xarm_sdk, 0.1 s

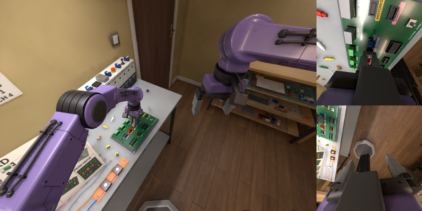R 380 -186 1241, 0 0 -100, 0 -100 0, 94. L 569 128 909, -19 14 -97, -56 -83 -1, 15. Base. Camera 127 -4 1545, 68 -3 -74, -5 -100 0
right.set_servo_cartesian([380.1, -186.3, 1241.1, -179.9, -0.1, 0.1])
right.set_gripper_position(850)
left.set_servo_cartesian([569.0, 127.9, 908.6, -179.6, 13.5, -34.0])
left.set_gripper_position(132)
base.move(0.0, 0.0, 0.0)

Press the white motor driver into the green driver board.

right.set_servo_cartesian([381.6, -185.9, 1240.7, -179.9, -0.1, 0.0])
left.set_servo_cartesian([568.1, 127.9, 899.5, -179.9, 13.6, -34.1])
left.set_gripper_position(0)
